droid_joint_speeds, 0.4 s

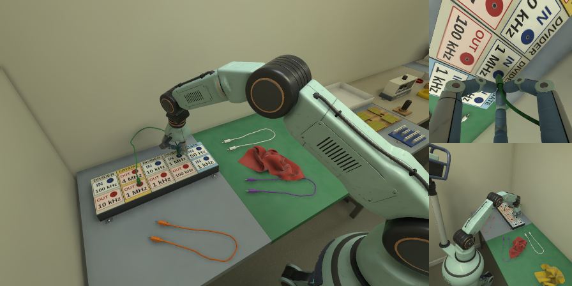R joints 3 49 65 -6 49 21, 661 -59 79, 16 -9 -98, 92 -34 18, 7, tips 0 -15 132, 13 7 132, -3 3 132. Torso joints 273. Base. Camera 182 381 671, 43 -62 -66, -82 -58 1

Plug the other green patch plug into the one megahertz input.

[0.00, 0.05, -0.01, 0.00, -0.04, 0.01, 1.00, 0.000, 0.004, -0.003, -0.005, -0.003, -0.003, 0.002, -0.007, -0.005, 0.000, 0.000, 0.000, 0.000]
